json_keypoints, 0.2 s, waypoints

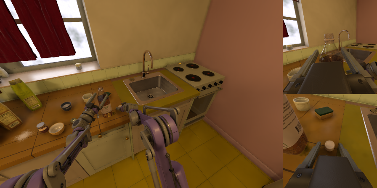R 733 -197 22, 81 13 -57, 16 -99 0, 62. L 709 -64 213, 74 -64 17, -66 -76 0, 80. Camera 35 -40 698, 70 -36 -61, -46 -89 0
{"right": {"points": [635.7, -212.7, 90.5, 726.1, -156.5, 21.5, 739.3, -237.4, 21.6]}, "left": {"points": [619.8, 13.0, 192.6, 676.4, -102.1, 213.5, 741.9, -26.6, 213.0]}}

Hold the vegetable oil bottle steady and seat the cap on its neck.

{"right": {"points": [643.3, -211.0, 85.4, 733.7, -154.8, 16.4, 746.9, -235.8, 16.6]}, "left": {"points": [632.7, 0.9, 196.8, 689.2, -114.4, 217.1, 754.7, -38.9, 217.5]}}
